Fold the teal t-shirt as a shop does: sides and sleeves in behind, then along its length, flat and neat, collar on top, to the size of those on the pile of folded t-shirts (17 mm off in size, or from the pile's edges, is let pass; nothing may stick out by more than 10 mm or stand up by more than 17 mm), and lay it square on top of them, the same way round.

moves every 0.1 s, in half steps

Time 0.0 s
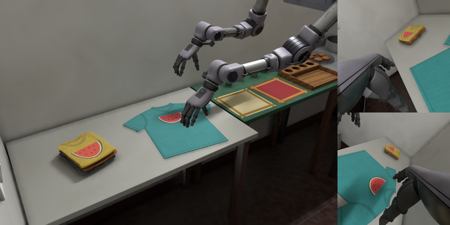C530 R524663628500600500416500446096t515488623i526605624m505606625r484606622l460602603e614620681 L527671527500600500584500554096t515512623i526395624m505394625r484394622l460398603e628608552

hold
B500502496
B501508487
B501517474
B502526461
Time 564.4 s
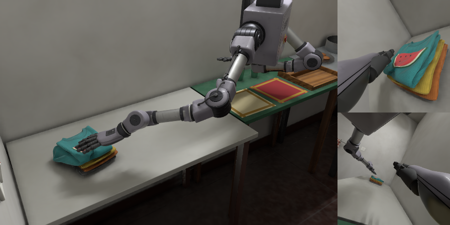C530 R582678653443565449437426476029t555604574i530643597m505654602r480644598l456622585e693659652 L430698505472596495595528514029t555396574i530357597m505347602r480355598l456378585e548647516

L492458507493500488500
L491458509493500488500
L491458509493500488500
L489458511493500488500
L487460511493500488500
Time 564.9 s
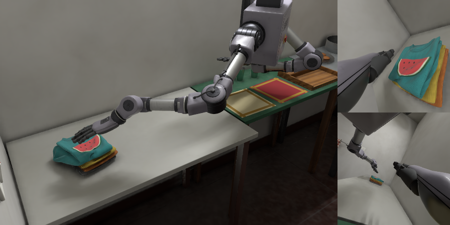C530 R582678653443565449437426476029t555604574i530643597m505654602r480644598l456622585e693659652 L428688507482598489597519512029t555396574i530357597m505347602r480355598l456378585e543643517

L485462513493500488500
L485466513493500488500
L485466515493500490500
L483468515493500490500
L483472515493500490500
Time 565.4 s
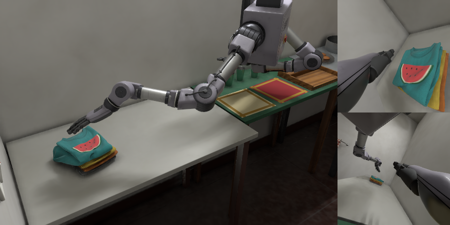C530 R582678653443565449437426476029t555604574i530643597m505654602r480644598l456622585e693659652 L425678510491598483599511512029t555396574i530357597m505347602r480355598l456378585e534646525

L483474515493500490500
L485478513493500490500
L485480513493500492500
L485482513495500492500
L489486511496500494500
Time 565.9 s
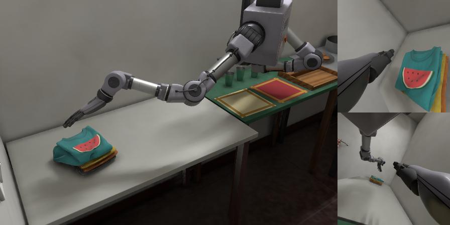C530 R582678653443565449437426476029t555604574i530643597m505654602r480644598l456622585e693659652 L421673513499598479599503511029t555396574i530357597m505347602r480355598l456378585e523647537

L492490507
hold
hold
hold
L504508502500496502500
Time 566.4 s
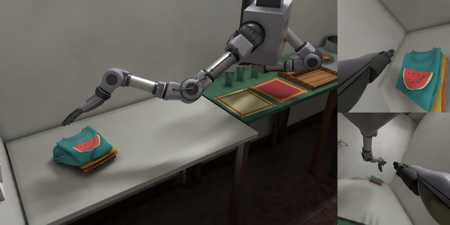C530 R582678653443565449437426476029t555604574i530643597m505654602r480644598l456622585e693659652 L420671514500597477599502511029t555396574i530357597m505347602r480355598l456378585e521646540

L508516503502494504500
L512520503502492506500
L512522503503492508500
L512524503503492510500
L514528505505492510500
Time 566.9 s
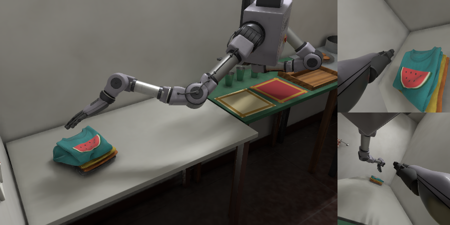C530 R582678653443565449437426476029t555604574i530643597m505654602r480644598l456622585e693659652 L423676515496598479598508518029t555396574i530357597m505347602r480355598l456378585e528650535

L516528505505490512500
L516530505505490512500
L518532505505488512500
L518532505505488512500
L516532505503488512500
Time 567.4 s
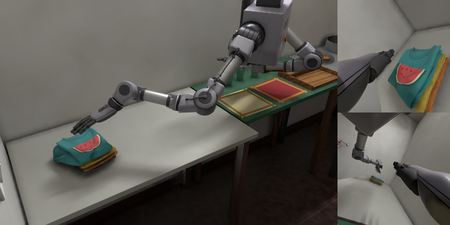C530 R582678653443565449437426476029t555604574i530643597m505654602r480644598l456622585e693659652 L427684517488598482595517528029t555396574i530357597m505347602r480355598l456378585e537653528

L516532505503488512500
L518534505505488512500
L518534505505488512500
L518534505505490514500
L518532505503490512500
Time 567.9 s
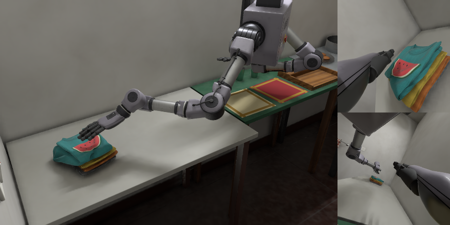C530 R582678653443565449437426476029t555604574i530643597m505654602r480644598l456622585e693659652 L431693518479596483589526538029t555396574i530357597m505347602r480355598l456378585e545657525

L516532505503490512500
L514532505505488512500
L514530505505490510500
L516528505503490510500
L514526505503490510500
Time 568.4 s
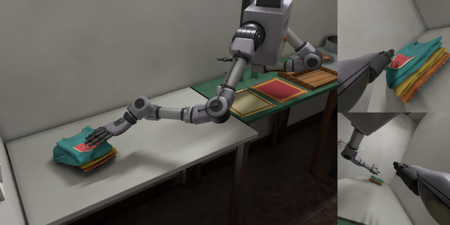C530 R582678653443565449437426476029t555604574i530643597m505654602r480644598l456622585e693659652 L435700519471594484581534547029t555396574i530357597m505347602r480355598l456378585e550662526

L514526505503492508500
L512522503503494508500
L508518501503494508500
L504516502
L502514502
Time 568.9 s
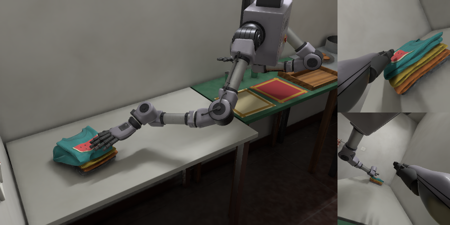C530 R582678653443565449437426476029t555604574i530643597m505654602r480644598l456622585e693659652 L437706520466592484576538553029t555396574i530357597m505347602r480355598l456378585e554665528

L500510500
L500512498
L500514500
L500516502
L500514500
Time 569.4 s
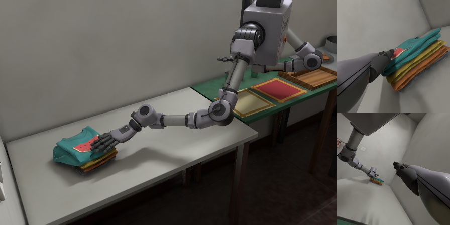C530 R582678653443565449437426476029t555604574i530643597m505654602r480644598l456622585e693659652 L437709520466593484576538553029t555396574i530357597m505347602r480355598l456378585e554667530

L500512500
L500510500
L500512500
L500512500
L500510500
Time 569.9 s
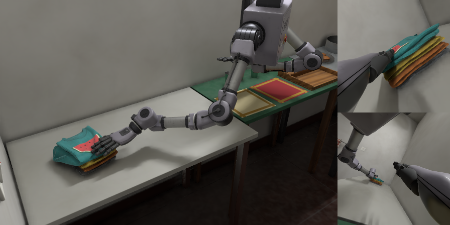C530 R582678653443565449437426476029t555604574i530643597m505654602r480644598l456622585e693659652 L437712520466593484576538553029t555396574i530357597m505347602r480355598l456378585e554669531

L500506500
L500504500
L500504500
hold
hold
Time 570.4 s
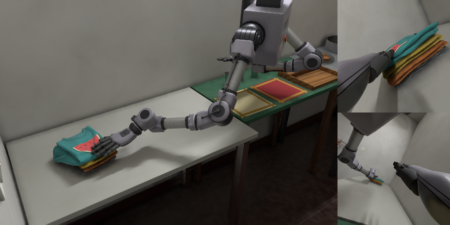C530 R582678653443565449437426476029t555604574i530643597m505654602r480644598l456622585e693659652 L437713520466592484576538553029t555396574i530357597m505347602r480355598l456378585e554669532

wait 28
L500486500
L500474500
L500464498
L500464500
L498462500500502496500
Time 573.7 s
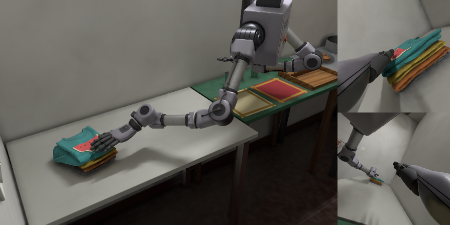C530 R582678653443565449437426476029t555604574i530643597m505654602r480644598l456622585e693659652 L437707520465592484576538553029t555396574i530357597m505347602r480355598l456378585e554666528

L498462500498506494500
L496460498497508490500
L496460498497510488500
L492460501497512488500
L492460499495512488500
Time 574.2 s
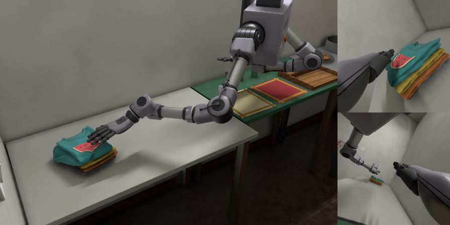C530 R582678653443565449437426476029t555604574i530643597m505654602r480644598l456622585e693659652 L436697520472595484583532546029t555396574i530357597m505347602r480355598l456378585e551658522

L490458497495512486500
L488456495495512486500
L484458495497514486500
L484462495497512486500
L482462495495512486500
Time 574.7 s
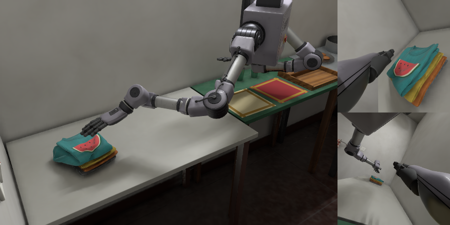C530 R582678653443565449437426476029t555604574i530643597m505654602r480644598l456622585e693659652 L433687519482597483591523535029t555396574i530357597m505347602r480355598l456378585e546650520

L480462495495512488500
L478466493495512488500
L477468491495512488500
L478472493495512488500
L476474494497512488500
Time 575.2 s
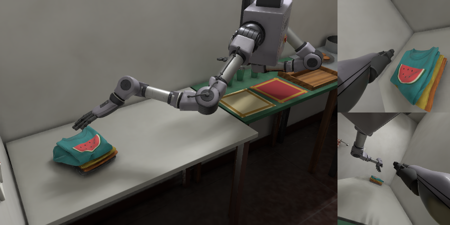C530 R582678653443565449437426476029t555604574i530643597m505654602r480644598l456622585e693659652 L428678517491598481596514524029t555396574i530357597m505347602r480355598l456378585e537649525

L476476494497510488500
L478480493495510490500
L477482491495510490500
L477486491495508490500
L480486493497506492500
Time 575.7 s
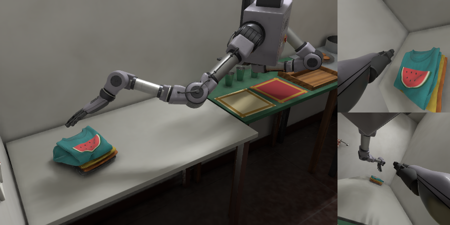C530 R582678653443565449437426476029t555604574i530643597m505654602r480644598l456622585e693659652 L422673515498598479599505515029t555396574i530357597m505347602r480355598l456378585e525648536

L482490497498506494500
L490494497498504496500
L496498498498502498500
L500500500
hold
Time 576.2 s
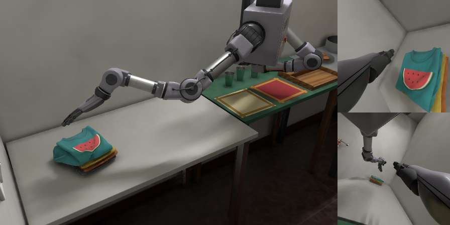C530 R582678653443565449437426476029t555604574i530643597m505654602r480644598l456622585e693659652 L420671514501597477599502511029t555396574i530357597m505347602r480355598l456378585e521646540

L500500500
L500496494506494502500
L501492490510490503500
L499490488514486505500
L497492488516484505500
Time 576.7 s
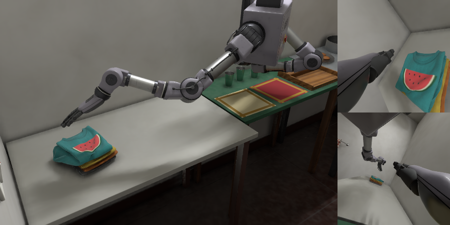C530 R582678653443565449437426476029t555604574i530643597m505654602r480644598l456622585e693659652 L420670513500599485598503519029t555396574i530357597m505347602r480355598l456378585e521645539

L497490490518484507500
L497488490518482507500
L499488488520482507500
L497488488520480507500
L497488486522478507500
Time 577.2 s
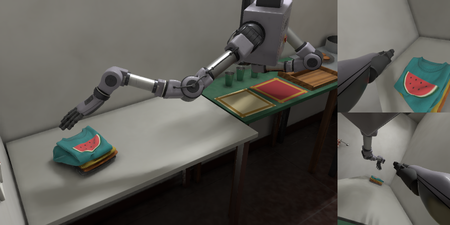C530 R582678653443565449437426476029t555604574i530643597m505654602r480644598l456622585e693659652 L419667511495600503593504536029t555396574i530357597m505347602r480355598l456378585e521642536

L497486486524478506500
L497482484525478508500
L497482482525476508500
L497482484524476506500
L497480484524476506500
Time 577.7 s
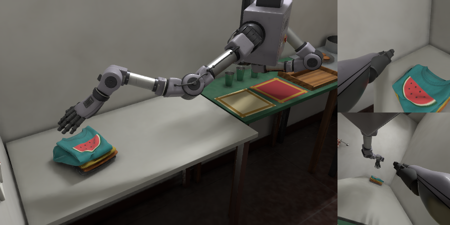C530 R582678653443565449437426476029t555604574i530643597m505654602r480644598l456622585e693659652 L418663507486596523583499555029t555396574i530357597m505347602r480355598l456378585e521638533

L497480482527476508500
L499480480527476508500
L499478480529476508500
L499476480529476508500
L499476480526474506500
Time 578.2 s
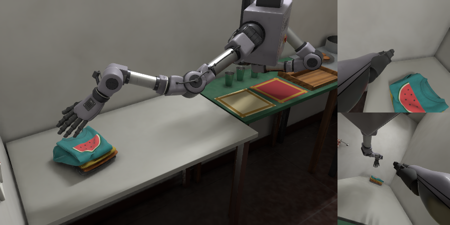C530 R582678653443565449437426476029t555604574i530643597m505654602r480644598l456622585e693659652 L417657503473587541570489571029t555396574i530357597m505347602r480355598l456378585e522634530

L501476478526474506500
L499478480528476506500
L501478478526478506500
L501476480526478506500
L501476480524478506500
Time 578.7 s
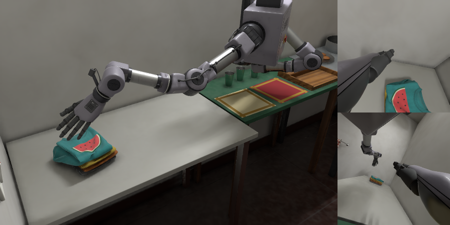C530 R582678653443565449437426476029t555604574i530643597m505654602r480644598l456622585e693659652 L416650498458573554555473579029t555396574i530357597m505347602r480355598l456378585e523630527

L501478480524478506500
L501478478524478506500
L501480480524480504500
L503480482522482505500
L503482482520484505500
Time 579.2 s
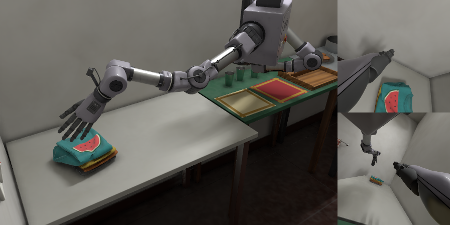C530 R582678653443565449437426476029t555604574i530643597m505654602r480644598l456622585e693659652 L416644493444559559542459581029t555396574i530357597m505347602r480355598l456378585e524627525

L503482484518486505500
L501484484516486505500
L501486486514488503500
L501492492508492501500
hold
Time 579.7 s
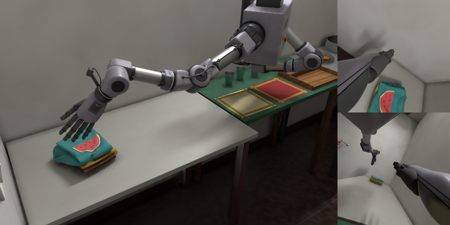C530 R582678653443565449437426476029t555604574i530643597m505654602r480644598l456622585e693659652 L416641490437550559535450579029t555396574i530357597m505347602r480355598l456378585e525625523

hold
Lr500498498
Lt511507505i499505506m500502502r500499498
Lt523532520i499511512m500512510r500502502l500501502
Lt514562539i497526522m500528519r502515514l501505506
Lt480585545i497528520m500533518r503528519l503512512
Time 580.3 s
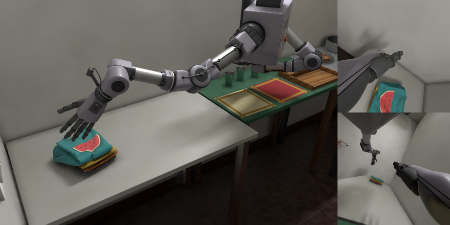C530 R582678653443565449437426476029t555604574i530643597m505654602r480644598l456622585e693659652 L416641490437550559535450579045t576425593i529368609m505360613r481361605l456379587e526625523

Lt442586531i498520513m500529512r503528516l503514513
Lt450555512i498514506m500518505r502519508l503515512
Lt466529499m500511502r501509503
Lt487511497r501506501
L502500498t493500500i500501500m500505500r501506501l501503502
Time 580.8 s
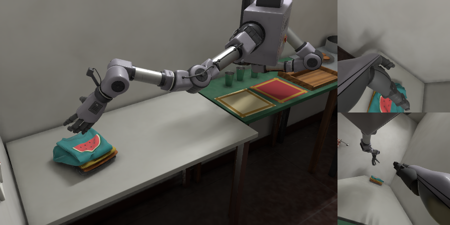C530 R582678653443565449437426476029t555604574i530643597m505654602r480644598l456622585e693659652 L416641490437550559535450579096t518510624i526398626m505392625r484392621l460398603e526625523

R502500500 L507508484496498498500t497494501i500503500m500506500r501507500l501504502
R504502498502498498500 L514516469490494497500t499490501i500505500m500509500r501508500l501506503
R506502498 L519520459484492495500t499489500i499506499m500510500r501510500l502507503
R506502498502496498500 L521516457482492493500t500490499m500511500r501510500l501506503
R506502498502496498500 L523516452480494493500t500491500i500502498m500511500r501511500l501506502
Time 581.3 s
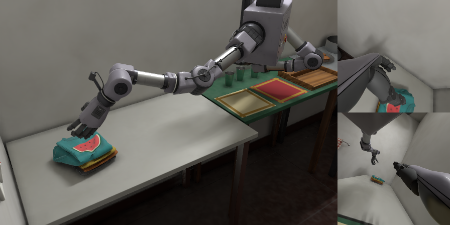C530 R583679653445566449437427475029t555604574i530643597m505654602r480644598l456622585e694659653 L420644482436558551530457585075t515497625i525408627m505405625r485405622l462406607e529625520

R506502498502496498500 L525516450478494493500t500491500i500503499m500511500r501511500l501506502
R510504497502496498500 L525512450478494495500t500490500i499507500m500511500r501511500l502508502
R510504497504496498500 L525510450476494496500t500489500i499509500m500511500r501511500l502509501
R508504499504496498500 L523506452474496494500t500490500i499510500m500511500r501511500l502510500
R508504497504496498500 L523502454473498492500t500492500i499510500m500505500r500505500l502510500
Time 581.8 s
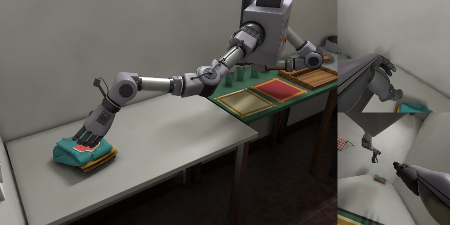C530 R585680652448568449436429470029t555604574i530643597m505654602r480644598l456622585e696658656 L426648469438571534524476594047t515482625i524418626m505423625r487423622l465419609e535623515

R508504497504496496500 L521500457474498494500t500498500i499511500m500505500r500505500l501504500
R510504497504494496500 L519496459472500494500t500498500i500505500m500503500r500503500l501505500
R512504497 L516494465469502492500t500502500m500501500l501504500
R510504499502494498500 L512492471469504492500t500492499i500504499m500502500
R510504497504494496500 L508490475469506492500t500499500i500502500m500501500l500501500
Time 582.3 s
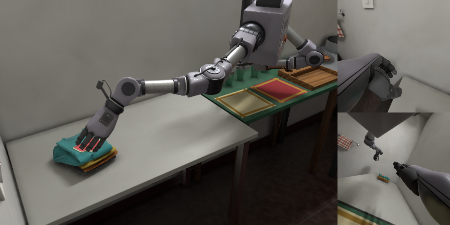C530 R588681652452571449436432466029t555604574i530643597m505654602r480644598l456622585e698657660 L431647458443581515524499597036t515478624i523427626m505427625r487428622l467427609e539619511

R510502497 L505490480471508492500t500495499i500504499m500502499
R510504497504496498500 L501490486471508492500t500503500i500499500m500501500
R510504497504494498500 L499492492473510492500t500502500m500500501
R510504499504494496500 L496496498473512490500i500499500m500499500e496518506
R510502499504494496500 L492496505473514490500
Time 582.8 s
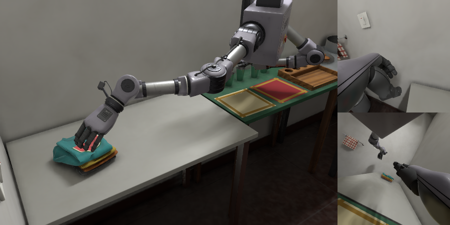C530 R591682651457574449435435460029t555604574i530643597m505654602r480644598l456622585e700657665 L432645454451587498533521592034t515477624i523428625m505429626r487428622l467427609e540619511

R510504499 L489502511475516490500
R510504497502496498500 L487504513475516490500
R510504497504496498500 L485508517477516489500
R510502499504494498500 L483512523479516487500
R510504499504494498500 L484518527481518487500
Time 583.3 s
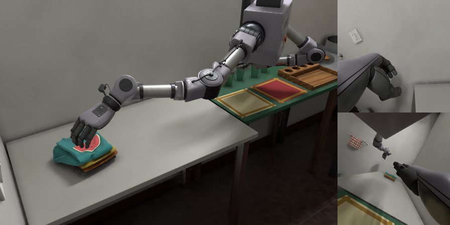C530 R594683651460577449436438456029t555604574i530643597m505654602r480644598l456622585e702656668 L429646457459590486549535580034t515477624i523429625m505428625r487428622l467427609e537626514

R508504499502496496500 L484520527483518487500
R508502497502496496500 L488522527485518487500
R508502499502496498500 L488526529487516489500
R508502499 L488528529487516489500
R508502499502498498500 L490530529489516489500
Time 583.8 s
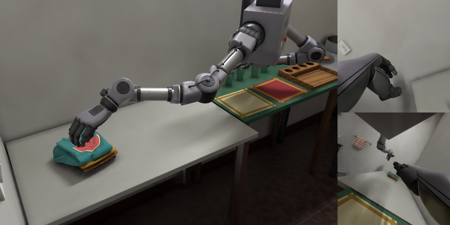C530 R596684650464578450436440452029t555604574i530643597m505654602r480644598l456622585e703655672 L426653465466592479564539566034t515477624i523429625m505428625r487428622l467427609e535632518

R506502498502498498500 L492528527491514489500
R504502500502496498500 L495526522491512491500
L497516514496508494500
hold
hold
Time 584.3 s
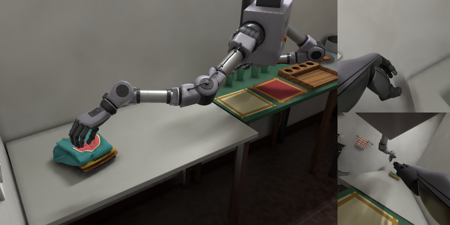C530 R597684650466580450436441450029t555604574i530643597m505654602r480644598l456622585e703655674 L425658469471593477573537558034t515477624i523429625m505428625r487428622l467427609e534635519

hold
hold
B500500499
B500500490
B500500473
